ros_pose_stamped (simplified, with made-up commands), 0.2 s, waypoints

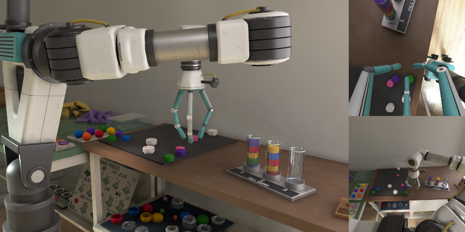R 443 -154 96, 2 0 -100, -95 31 -2, 41, tips 0 -27 199, 23 14 200, -24 14 200. Base. Camera -293 -916 388, 64 73 -21, 75 -66 0
pose: {position: {x: 0.4431, y: -0.1544, z: 0.0961}, orientation: {x: -0.588, y: 0.809, z: -0.005, w: 0.008}}
gripper: {position: 0.0413}
thumb: {thumb_x: 0.0000, thumb_y: -0.0267, thumb_z: 0.1991}
index: {index_x: 0.0234, index_y: 0.0138, index_z: 0.1998}
middle: {middle_x: -0.0237, middle_y: 0.0135, middle_z: 0.1997}
base: {forward: 0.0000, left: 0.0000, turn_left: 0.000}

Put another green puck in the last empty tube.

pose: {position: {x: 0.4174, y: -0.0836, z: 0.0533}, orientation: {x: -0.588, y: 0.809, z: -0.002, w: 0.005}}
gripper: {position: 0.0408}
thumb: {thumb_x: 0.0000, thumb_y: -0.0262, thumb_z: 0.1991}
index: {index_x: 0.0231, index_y: 0.0140, index_z: 0.1998}
middle: {middle_x: -0.0230, middle_y: 0.0130, middle_z: 0.1996}
base: {forward: 0.0001, left: 0.0001, turn_left: 0.000}
